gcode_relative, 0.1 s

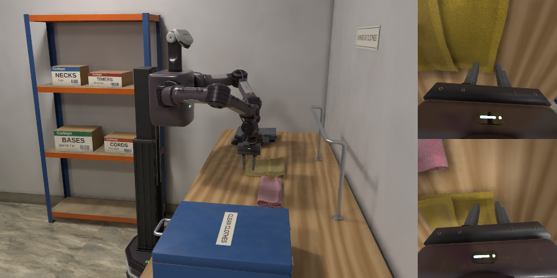R 457 -125 39, 0 0 -100, -100 0 0, 35. L 456 99 38, 0 0 -100, -100 0 0, 36. Base. Camera 596 -1942 674, -18 95 -26, 98 18 0

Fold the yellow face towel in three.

T1 G91 G1 X-0.1 Y0.0 Z-3.5
T2 G91 G1 X0.1 Y-0.3 Z-3.3
